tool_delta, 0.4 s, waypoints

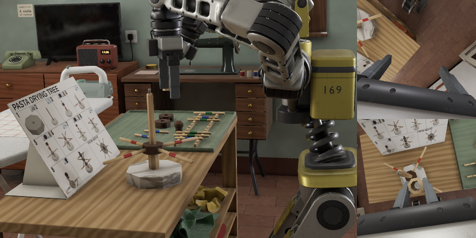R -44 293 1693, -45 89 8, 21 2 98, 29. L -31 255 1327, 0 100 0, 22 0 -98, 110. Base. Camera 1391, -1 24 97, 100 4 0

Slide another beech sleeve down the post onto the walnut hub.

R507460483506505486471 L500500500500500500500 B500500500
